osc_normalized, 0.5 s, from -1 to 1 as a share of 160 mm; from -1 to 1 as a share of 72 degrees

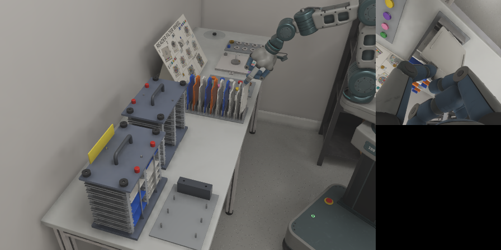R 291 -538 202, 23 -38 -89, 91 42 6, 22, tips 0 -18 159, -8 0 141, 0 23 157, 23 0 98. Base. Camera 1333 257 951, -52 -59 -62, -75 66 1

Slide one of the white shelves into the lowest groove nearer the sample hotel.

[0.246, 0.240, 0.003, 0.096, -0.133, -0.285, 0.91, 0.000, 0.000, 0.000, 0.000, 0.000, 0.000, 0.000, 0.000, 0.000, 0.000, 0.000, 0.000, 0.000, 0.000, 0.000]
